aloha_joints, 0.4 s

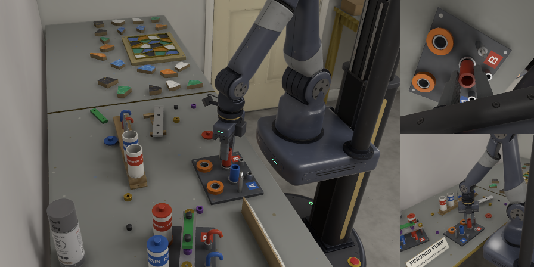R joints -16 20 122 0 38 61, 327 76 65, 0 0 -100, -71 -70 0, 24. Torso joints 420. Base. Camera 702 975 808, -25 -78 -57, -96 30 2
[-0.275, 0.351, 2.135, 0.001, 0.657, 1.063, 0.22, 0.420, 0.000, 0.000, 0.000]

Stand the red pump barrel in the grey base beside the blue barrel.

[-0.274, 0.380, 2.141, 0.001, 0.623, 1.063, 0.17, 0.420, 0.000, 0.000, 0.000]
